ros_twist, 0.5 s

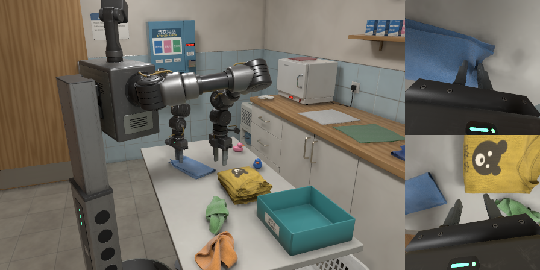R 413 -209 932, 0 0 -100, 0 -100 0, 50. L 406 136 818, 0 0 -100, -7 100 0, 22. Base. Camera -433 -1229 1533, 56 76 -34, 80 -60 -2

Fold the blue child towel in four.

right_twist: {linear: {x: 0.000, y: 0.000, z: 0.000}, angular: {x: 0.00, y: 0.00, z: 0.00}}
right_gripper: {position: 0.050}
left_twist: {linear: {x: 0.003, y: -0.010, z: 0.000}, angular: {x: 0.00, y: 0.01, z: 0.00}}
left_gripper: {position: 0.010}
cmd_vel: {linear: {x: 0.000, y: 0.000}, angular: {z: 0.000}}
